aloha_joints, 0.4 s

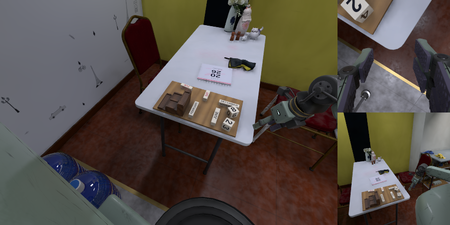R joints 73 100 -86 112 -75 72 -1, 711 -67 853, 19 24 -95, 64 -76 -6, 54. Torso joints 599. Base. Head 33 49. Camera 222 43 1325, 55 36 -75, 55 -84 0
[1.274, 1.749, -1.505, 1.956, -1.314, 1.257, -0.015, 0.45, 0.599, 0.000, 0.000, 0.000, 0.577, 0.852]

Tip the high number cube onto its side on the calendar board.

[1.187, 1.551, -1.555, 1.930, -1.477, 0.981, -0.113, 0.45, 0.599, 0.000, 0.000, 0.000, 0.579, 0.851]
